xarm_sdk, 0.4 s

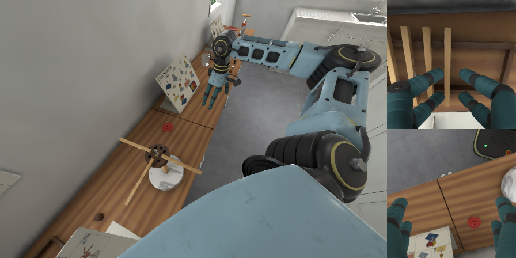R 443 -389 339, -1 0 -100, -26 97 1, 112, tips 18 -66 131, 19 67 131, -19 66 131, -19 -66 131. L 300 584 99, 0 -1 -100, 51 -86 1, 19, tips 19 17 130, 19 -18 131, -19 -18 131, -19 18 131. Base. Camera 113 -40 741, 48 -33 -81, -56 -83 0
right.set_servo_cartesian([442.6, -389.5, 339.2, 179.7, -0.5, -165.0])
right.set_gripper_position(850)
right.move_thumb(18.3, -66.3, 131.3)
right.move_index(18.6, 66.6, 131.5)
right.move_middle(-18.6, 65.8, 131.5)
right.move_ring(-18.6, -65.8, 131.1)
left.set_servo_cartesian([299.6, 583.7, 99.4, 179.6, 0.3, 30.3])
left.set_gripper_position(145)
left.move_thumb(18.6, 17.5, 130.5)
left.move_index(18.6, -17.8, 130.7)
left.move_middle(-18.6, -17.8, 131.0)
left.move_ring(-18.6, 18.1, 130.8)
base.move(0.0, 0.0, 0.0)

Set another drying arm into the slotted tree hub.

right.set_servo_cartesian([442.4, -389.6, 339.2, 179.7, -0.5, -165.0])
right.move_thumb(18.2, -66.2, 130.9)
right.move_index(18.6, 66.5, 131.5)
right.move_middle(-18.6, 65.9, 131.0)
right.move_ring(-18.6, -65.9, 131.0)
left.set_servo_cartesian([297.2, 590.2, 97.7, 179.9, 0.0, 29.5])
left.set_gripper_position(144)
left.move_index(18.6, -17.6, 130.6)
left.move_middle(-18.6, -17.4, 131.1)
left.move_ring(-18.6, 18.3, 130.8)
base.move(0.0, 0.1, 0.0)
